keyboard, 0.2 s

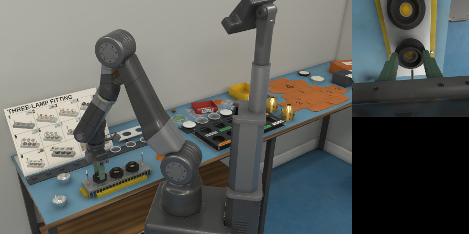R -312 901 1253, 0 100 0, 56 0 -83, 42. Base. Camera 975, 0 46 89, 100 1 0

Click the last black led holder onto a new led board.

> f11 x9
